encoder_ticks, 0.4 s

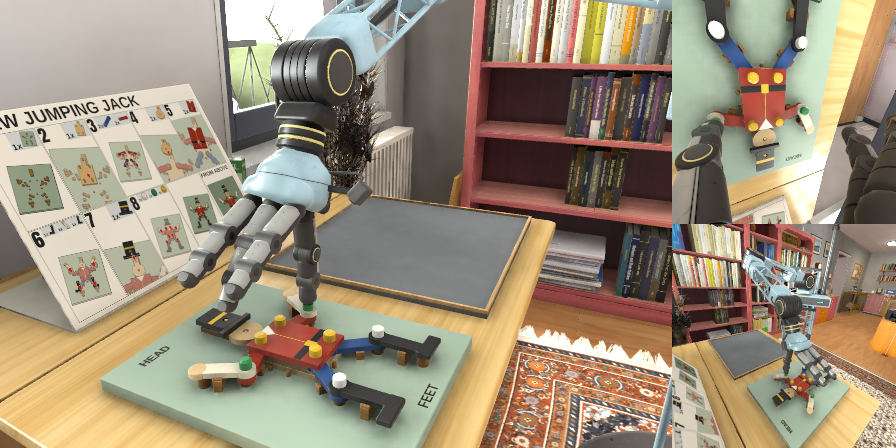R joints 48 78 67 93 -76 43 -8, 846 -14 110, 28 29 -91, 63 67 40, 152, tips 0 -93 176, 30 124 157, 0 90 178, -30 124 157. Torso joints 662. Base. Camera 931 579 421, -25 -90 -35, -96 28 -1
2595,2940,2811,3110,1187,2540,1958,152,0,-93,176,30,124,157,0,90,178,-30,124,157,662,0,0,2048

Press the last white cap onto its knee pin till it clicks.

2616,2971,2807,3122,1165,2481,1952,152,0,-93,176,30,124,157,0,90,178,-30,124,157,660,0,0,2048
